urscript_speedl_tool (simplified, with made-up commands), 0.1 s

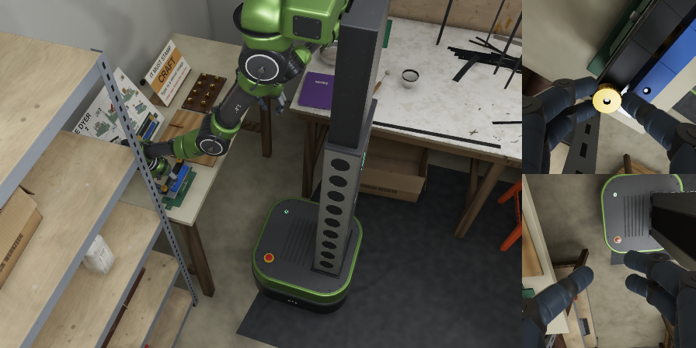R -15 1318 1243, 0 100 0, 95 0 -32, 27, tips 0 -22 146, 12 21 147, -12 22 146. L -420 1495 1027, 0 100 0, 98 0 19, 19, tips 0 19 146, 12 -18 147, -12 -17 147. Base. Camera 2369, -3 81 58, 100 4 0

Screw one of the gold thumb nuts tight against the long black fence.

right: speedl(in_tool([0.000, 0.000, 0.000, 0.00, 0.00, 0.00]), a=5)
right: rq_move(201)
right: set_thumb([0.000, 0.000, 0.000])
right: set_index([0.000, 0.000, 0.000])
right: set_middle([0.000, 0.000, 0.000])
left: speedl(in_tool([0.000, 0.000, 0.000, 0.00, 0.02, 2.23]), a=5)
left: rq_move(249)
left: set_thumb([0.000, -0.058, -0.024])
left: set_index([0.000, 0.045, -0.014])
left: set_middle([0.000, 0.045, -0.014])
set_base([0.000, 0.000, 0.00])
